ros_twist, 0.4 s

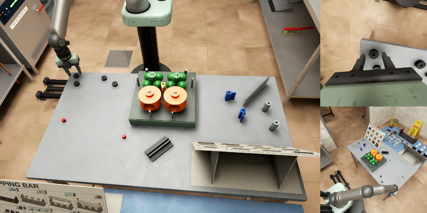R 558 -302 32, 0 0 -100, -26 97 0, 50. Base. Camera 1370 330 912, -56 -11 -82, -10 99 -7

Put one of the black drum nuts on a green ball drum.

twist: {linear: {x: 0.000, y: -0.002, z: -0.038}, angular: {x: 0.00, y: 0.00, z: 0.00}}
gripper: {position: 0.020}
cmd_vel: {linear: {x: 0.000, y: 0.000}, angular: {z: 0.000}}
